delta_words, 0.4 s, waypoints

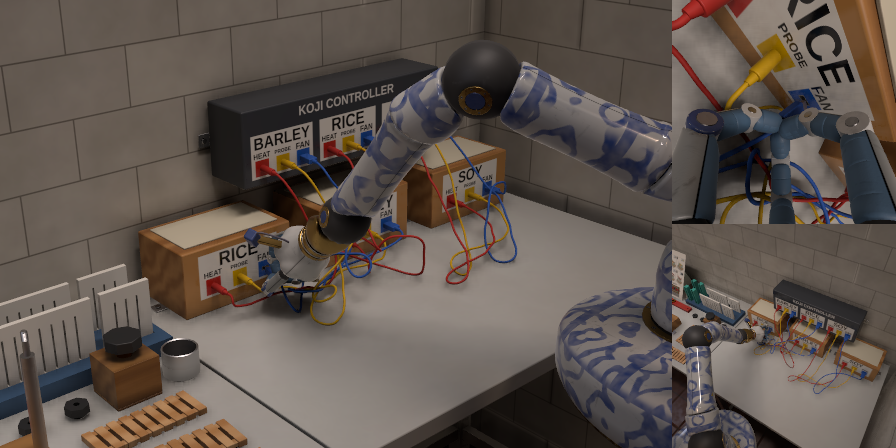R -109 703 1479, -46 64 61, 50 -38 78, 1, tips 0 -11 134, 3 2 130, -11 2 133. Base. Camera 1548, -1 38 92, 100 1 0

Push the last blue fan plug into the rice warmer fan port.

R left 9 up 1 away 15 tipaway 0 close 1t500512491i491495493m517494489 B500500500
